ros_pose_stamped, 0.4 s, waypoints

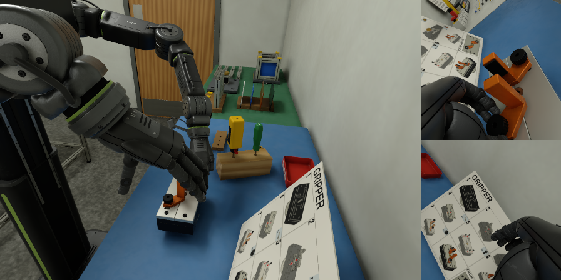R 554 -362 348, 0 0 -100, 97 26 0, 81, tips 13 -10 103, 18 89 104, 3 90 105, -11 90 102, -24 88 86. L 536 -55 111, 0 1 -100, -32 95 1, 24, tips 13 -22 105, 20 -57 105, 5 -59 105, -8 -34 55, -18 -33 50. Base. Camera 653 -596 570, -13 85 -51, 99 16 3
right_pose: {position: {x: 0.5543, y: -0.3622, z: 0.3479}, orientation: {x: -0.608, y: -0.794, z: 0.001, w: 0.000}}
right_gripper: {position: 0.0806}
right_thumb: {thumb_x: 0.0126, thumb_y: -0.0104, thumb_z: 0.1033}
right_index: {index_x: 0.0177, index_y: 0.0890, index_z: 0.1042}
right_middle: {middle_x: 0.0033, middle_y: 0.0897, middle_z: 0.1053}
right_ring: {ring_x: -0.0105, ring_y: 0.0900, ring_z: 0.1021}
right_little: {little_x: -0.0237, little_y: 0.0879, little_z: 0.0857}
left_pose: {position: {x: 0.5355, y: -0.0551, z: 0.1114}, orientation: {x: -0.162, y: 0.987, z: 0.007, w: 0.003}}
left_gripper: {position: 0.0241}
left_thumb: {thumb_x: 0.0129, thumb_y: -0.0216, thumb_z: 0.1049}
left_index: {index_x: 0.0202, index_y: -0.0575, index_z: 0.1055}
left_middle: {middle_x: 0.0054, middle_y: -0.0592, middle_z: 0.1051}
left_ring: {ring_x: -0.0079, ring_y: -0.0341, ring_z: 0.0549}
left_little: {little_x: -0.0183, little_y: -0.0326, little_z: 0.0498}
base: {forward: 0.0000, left: 0.0000, turn_left: 0.000}

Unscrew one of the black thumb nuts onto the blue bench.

right_pose: {position: {x: 0.5540, y: -0.3620, z: 0.3479}, orientation: {x: -0.608, y: -0.794, z: 0.001, w: -0.003}}
right_thumb: {thumb_x: 0.0125, thumb_y: -0.0103, thumb_z: 0.1033}
right_index: {index_x: 0.0178, index_y: 0.0890, index_z: 0.1043}
right_middle: {middle_x: 0.0033, middle_y: 0.0896, middle_z: 0.1053}
right_ring: {ring_x: -0.0106, ring_y: 0.0899, ring_z: 0.1022}
right_little: {little_x: -0.0237, little_y: 0.0878, little_z: 0.0858}
left_pose: {position: {x: 0.5355, y: -0.0547, z: 0.1116}, orientation: {x: -0.197, y: 0.980, z: 0.002, w: 0.001}}
left_gripper: {position: 0.0060}
left_thumb: {thumb_x: 0.0135, thumb_y: -0.0355, thumb_z: 0.1010}
left_index: {index_x: 0.0193, index_y: -0.0521, index_z: 0.1035}
left_middle: {middle_x: 0.0054, middle_y: -0.0531, middle_z: 0.1027}
left_ring: {ring_x: -0.0085, ring_y: -0.0341, ring_z: 0.0518}
left_little: {little_x: -0.0172, little_y: -0.0326, little_z: 0.0482}
base: {forward: 0.0002, left: -0.0003, turn_left: 0.000}
